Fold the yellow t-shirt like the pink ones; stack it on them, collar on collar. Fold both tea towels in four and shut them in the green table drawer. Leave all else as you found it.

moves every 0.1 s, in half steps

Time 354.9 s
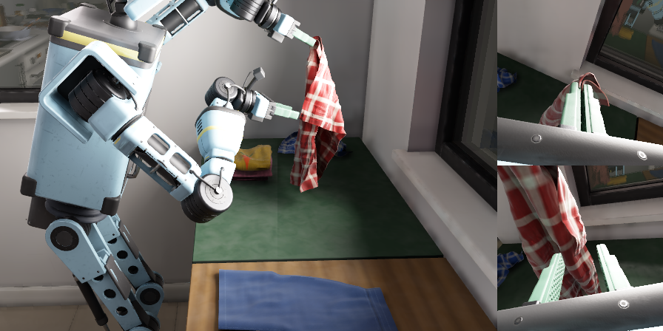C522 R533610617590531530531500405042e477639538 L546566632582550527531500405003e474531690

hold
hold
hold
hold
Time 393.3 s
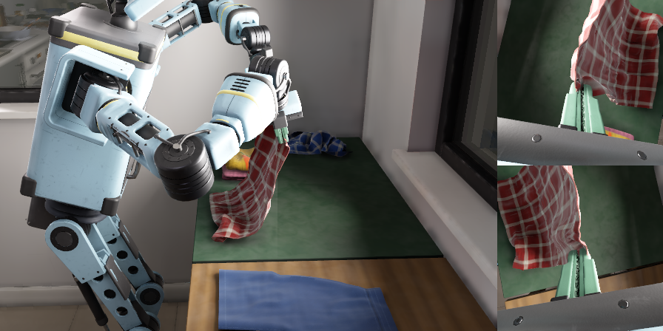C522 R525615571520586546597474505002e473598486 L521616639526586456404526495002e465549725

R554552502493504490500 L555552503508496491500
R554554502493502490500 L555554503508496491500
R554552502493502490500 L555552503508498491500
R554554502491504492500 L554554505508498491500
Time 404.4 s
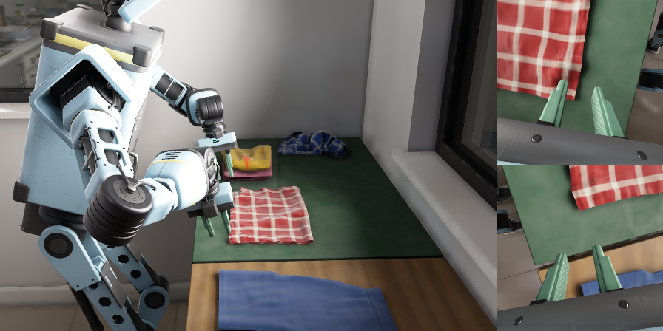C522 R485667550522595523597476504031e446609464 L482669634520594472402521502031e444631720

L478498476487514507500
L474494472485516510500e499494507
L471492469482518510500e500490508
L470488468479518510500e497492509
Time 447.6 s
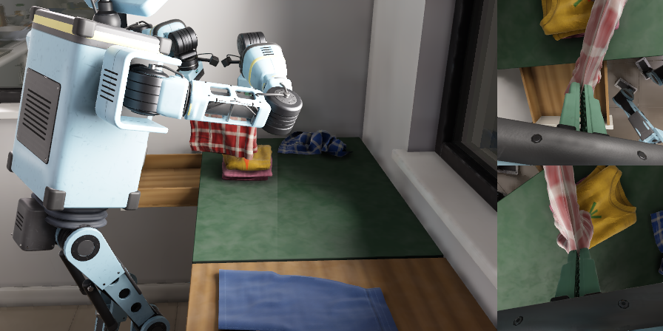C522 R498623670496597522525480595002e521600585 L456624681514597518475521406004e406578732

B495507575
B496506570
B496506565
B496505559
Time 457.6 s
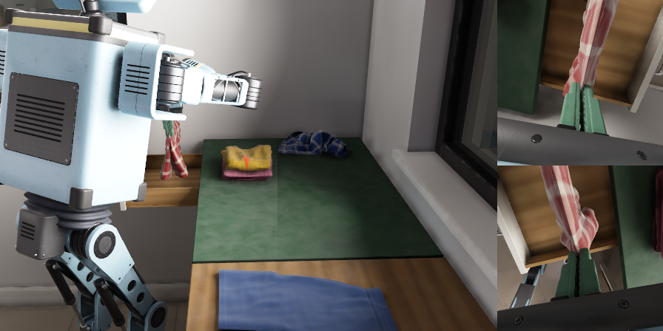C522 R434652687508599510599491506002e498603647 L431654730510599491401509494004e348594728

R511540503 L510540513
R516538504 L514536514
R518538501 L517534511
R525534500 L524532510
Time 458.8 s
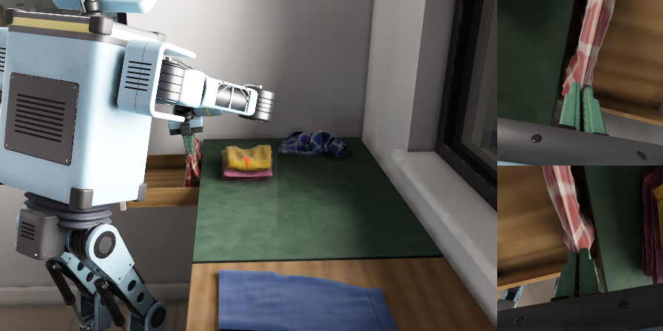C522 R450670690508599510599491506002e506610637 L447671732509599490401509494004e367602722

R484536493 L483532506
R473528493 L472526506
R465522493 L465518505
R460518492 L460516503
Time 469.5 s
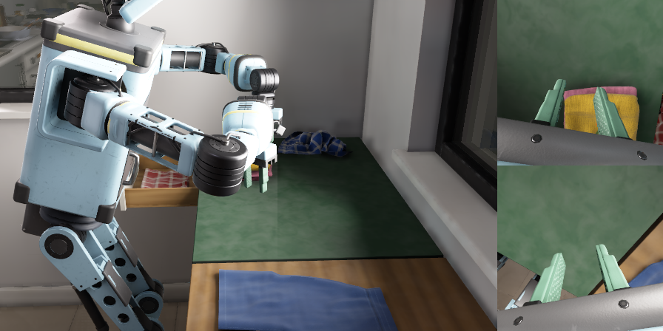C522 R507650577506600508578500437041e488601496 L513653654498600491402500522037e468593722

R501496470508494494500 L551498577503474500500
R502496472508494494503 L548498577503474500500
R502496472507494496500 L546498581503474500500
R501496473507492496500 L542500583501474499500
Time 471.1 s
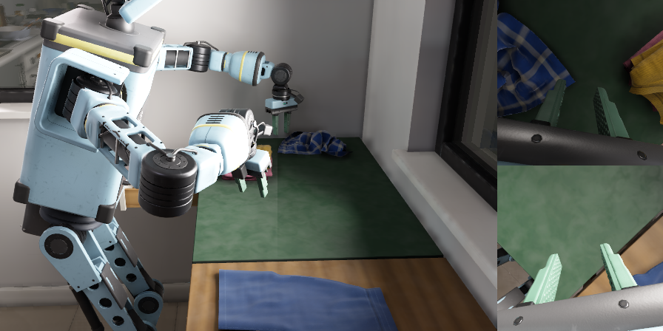C522 R505645563520592535587500451051e466599471 L530665727501600499416500446037e454595732

R496498499506498497500 L498528545501488501500
hold
hold
R500500500
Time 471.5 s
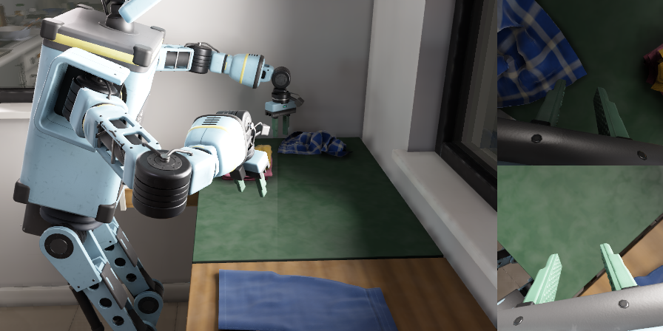C522 R505645562521590537587500451051e464599470 L529669733500600500419500441037e454595732

hold
hold
L501518501500502500500
L503534503500504500500
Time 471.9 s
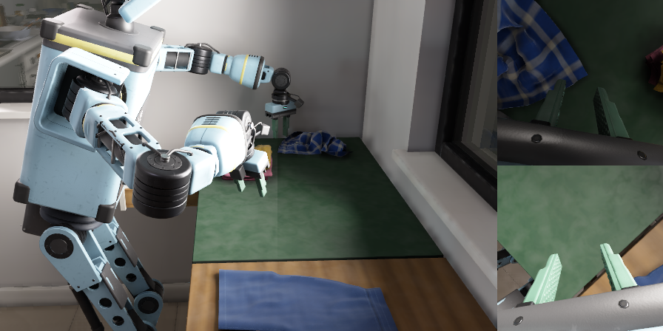C522 R504645562521591537587500451051e464599470 L529671733500600500418500442037e454595732

L503542503500506500500
L504540501
L501542499501504499500
L500542500
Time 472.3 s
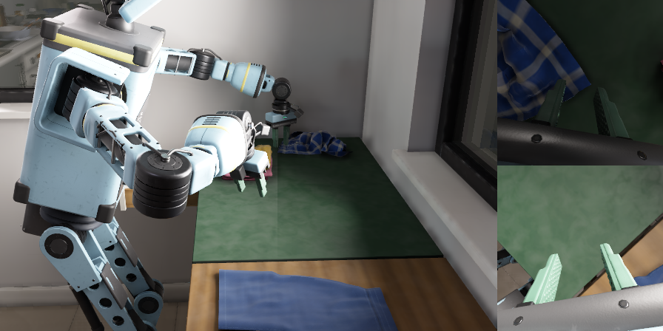C522 R505645562521591537587500451051e464599470 L530680733500600500416500445037e456600729

L500540500500502500500
L501538501
L501524501
hold
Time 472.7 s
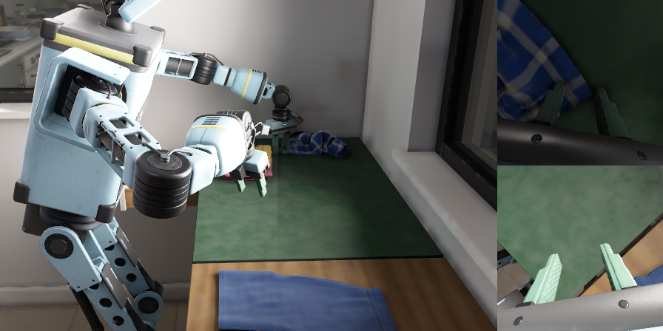C522 R505645562521591537587500451051e464599470 L530686733500600500416500445037e458603727

hold
hold
L499504499500500500481
hold
hold
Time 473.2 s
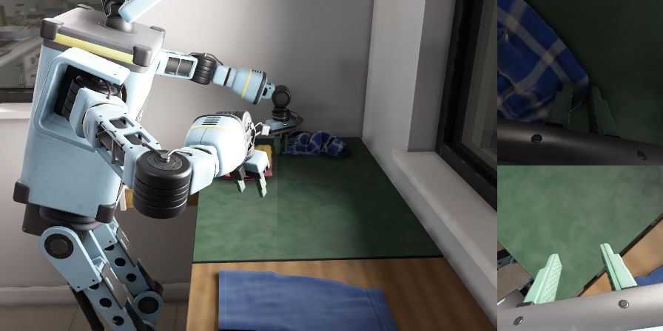C522 R504645562521591537587500451051e464599470 L530686733501600500416501445018e458603727

hold
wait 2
L497504500500500503491
L497504500500500503491
L497504500499500501494
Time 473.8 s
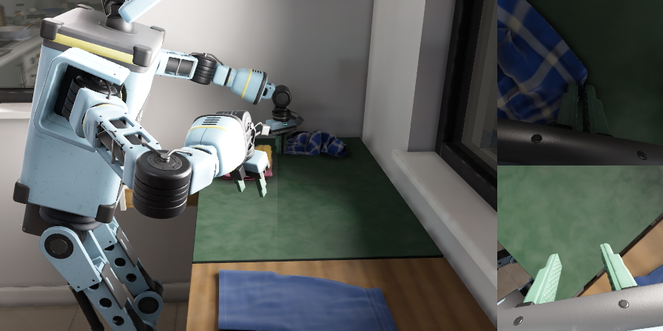C522 R504645562521591537587500451051e464599470 L530686733500600500416500446009e458603727

hold
hold
hold
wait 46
L507474504496500499500
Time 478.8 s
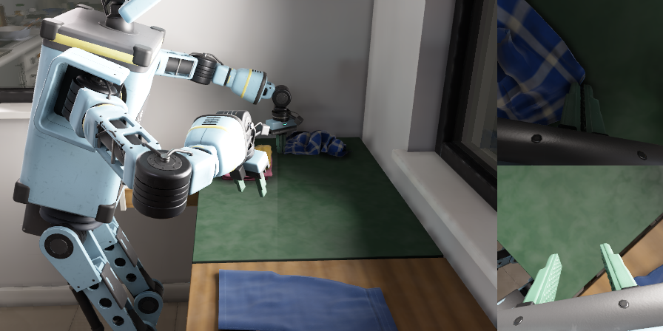C522 R504645562521591537587500451051e464599470 L530686733500600500416500446003e458603727

L517442505493500496500
L524422507490500493500
L523424503490500493500e500466508
L523424503491500494500
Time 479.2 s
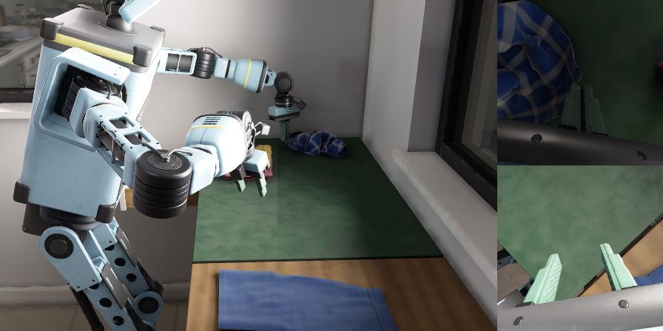C522 R505645562521591537587500451051e464599470 L534672734504600493416500445003e457598729

R500500500 L524424501491500494500
L523424500489502492500
L523426497487502487500
L527426495487502485500
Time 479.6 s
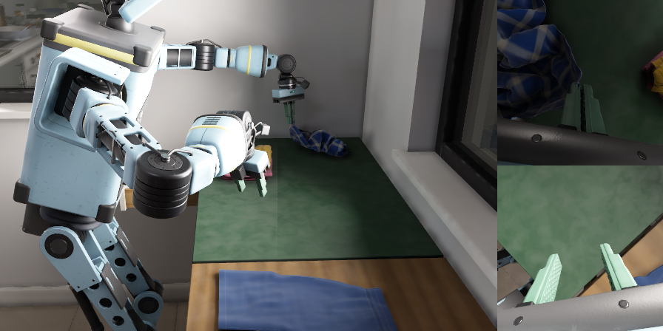C522 R505645562521591537587500451051e464599470 L540655734511598485416501446003e458592730

L527426493487502485500
L528424491486502486500
L528424491486504486500
L528426488487504485500
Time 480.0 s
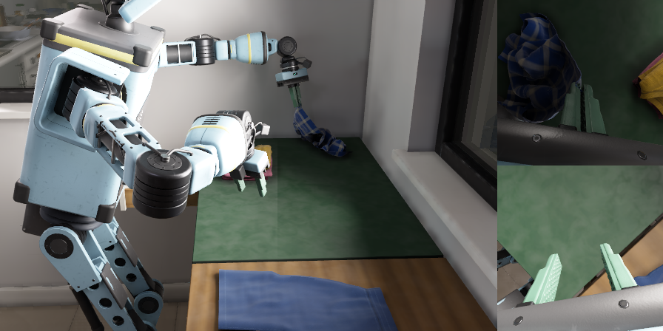C522 R505645562521591537587500451051e464599470 L546639732521595475415505447003e459588730

L525426488487502485500e503474500
L525424485486502483500
L525422485486502483500
L520424483487504485500
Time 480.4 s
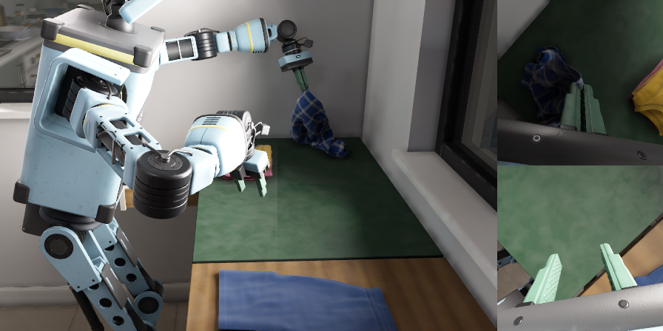C522 R505645562521591537587500451051e464599470 L551623730532588465415510448003e460583730

L517424480486504486500
L515424476487504487500
L514426472489504489500
L512428467489504492500
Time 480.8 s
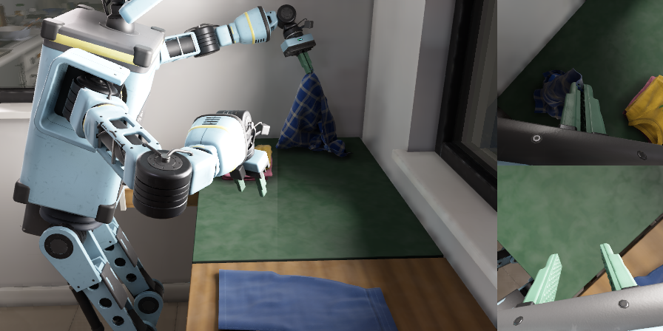C522 R505645562521591537587500451051e464599470 L555606724539581456415513449003e461579728

L511430463490504493500
L511432457490504493500e511474491
L509438459491504494500e510476490
L505464474494502497500e507488493
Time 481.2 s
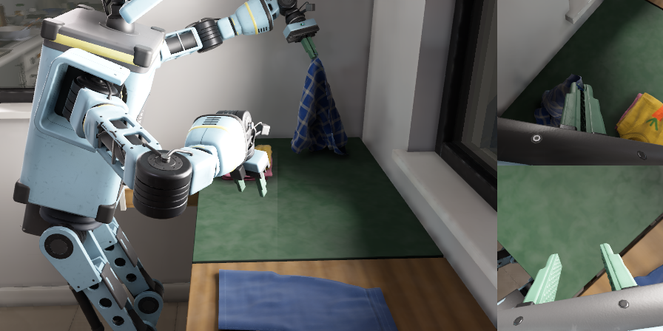C522 R505645562521591537587500451051e464599470 L557592716541576449414514451003e464574726

L503488489e503496497
hold
hold
hold
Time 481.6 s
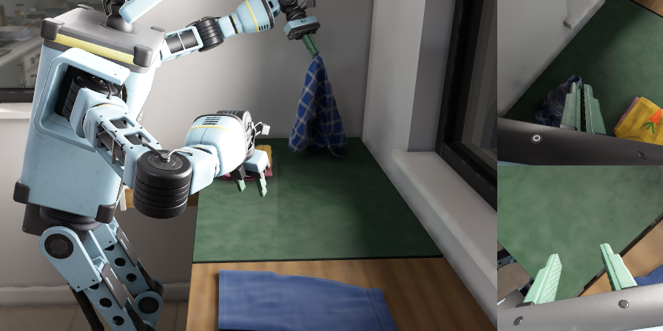C522 R505645562521591537587500451051e464599470 L558590715541575448414513451003e464574726

hold
hold
hold
hold
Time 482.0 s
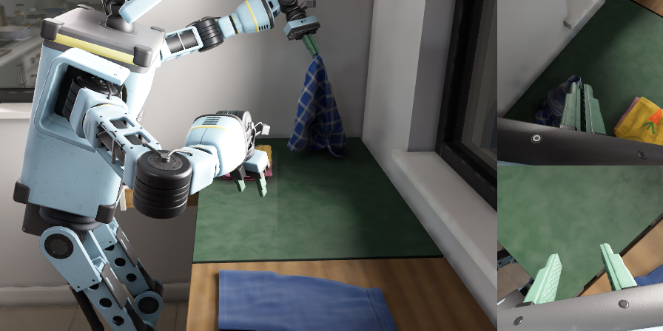C522 R505645562521591537587500451051e464599470 L558590715541575448414513451003e464574726

L504474479496502496500
L508448457493504493500
L508438443491504492500
L508446440490504493500
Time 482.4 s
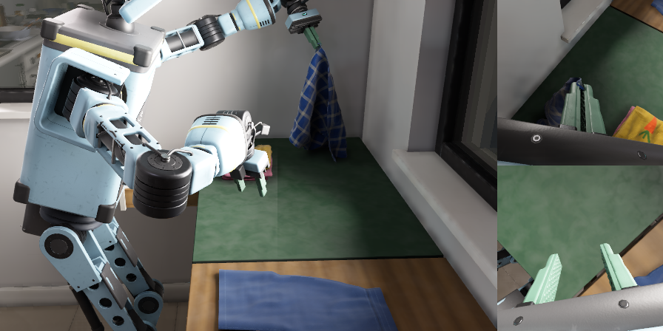C522 R505645562521591537587500451051e464599470 L559581707543571444414515452003e465572725

L508448438489504492500
L506452433489504492500
L503458431491504494500e503492494
L500466428493502499500e503488494
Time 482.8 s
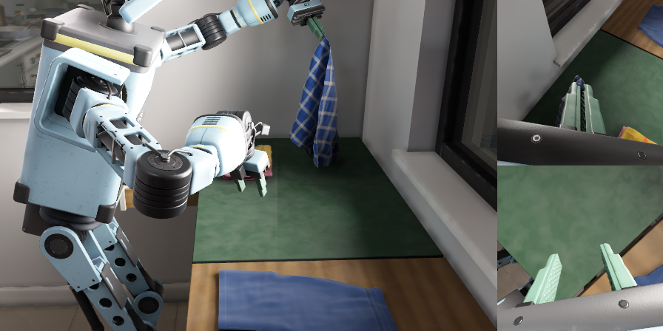C522 R505645562521591537587500451051e464599470 L560571693545565438413516453003e467571723

L499468426
L496472427497500500500
L493474427496502499500
L493478427496502499500
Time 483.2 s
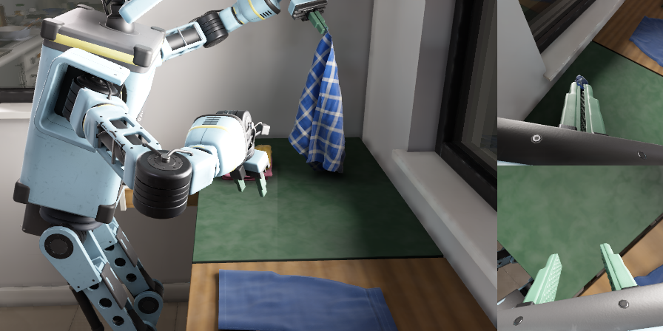C522 R505645562521591537587500451051e464599470 L559565677545562436413515453003e468569721

L492482425496500501500
L489482425494500500500
L488484424
L486488425497502500500e508492489
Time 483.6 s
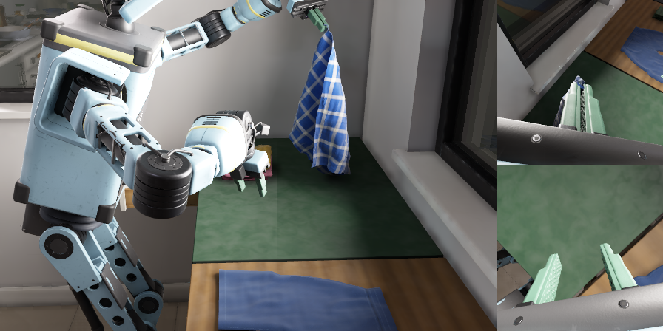C522 R505645562521591537587500451051e464599470 L557561661545560434413513453003e471569719

L482492424496502501500e507490490
L478498425497500503500
L472500428497500506500
L465500433499500507500
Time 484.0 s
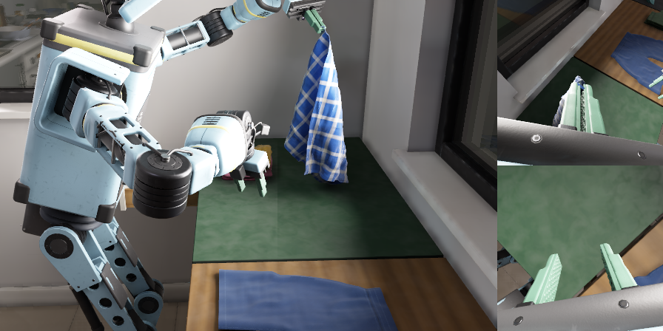C522 R505645562521591537587500451051e464599470 L552560644543560433412510453003e472567716

L457504436500500508500
L451504438500500508500
L447506443500502508500
L444508446499502510500e499488499
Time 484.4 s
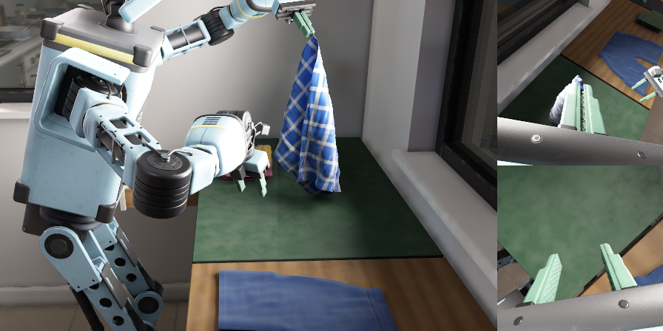C522 R505645562521591537587500451051e464599470 L542561631540562433412505453003e473566715

L443510447499500510500
L446508453499500507500
L464506471
hold
